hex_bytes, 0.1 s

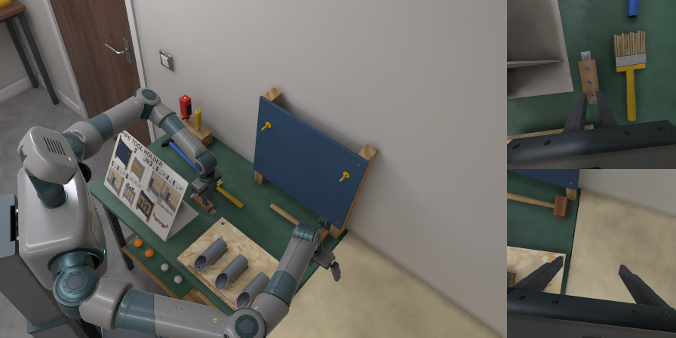R 304 1343 672, 33 94 10, 74 -19 -64, 128. L -110 1544 1069, 0 100 0, 65 0 76, 22. Base. Camera 2423, 4 78 63, 100 -6 0

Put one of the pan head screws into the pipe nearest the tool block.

8008008008008008000008027FF829800800800D3B800800800
